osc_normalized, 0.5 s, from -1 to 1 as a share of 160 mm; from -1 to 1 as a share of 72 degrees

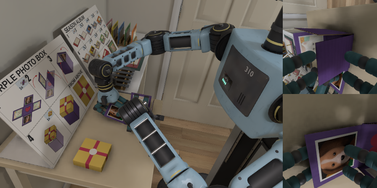R 487 -170 3, -23 8 -97, -91 33 25, 38, tips 19 -27 111, 19 27 112, -19 27 112, -19 -27 111. L 396 -93 74, -23 -68 -70, 22 66 -72, 38, tips 19 28 112, 19 -27 112, -19 -27 112, -19 28 112. Base. Camera 526 477 623, -17 -77 -61, -98 14 10

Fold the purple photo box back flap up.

[-0.004, 0.000, 0.002, 0.000, 0.000, 0.000, 0.31, 0.000, 0.000, 0.000, 0.000, 0.000, 0.000, 0.000, 0.000, 0.000, 0.000, 0.000, 0.000, 0.010, 0.043, -0.053, 0.000, 0.000, 0.000, 0.30, 0.000, 0.000, 0.000, 0.000, 0.000, 0.000, 0.000, 0.000, 0.000, 0.000, 0.000, 0.000, 0.000, 0.000, 0.000]
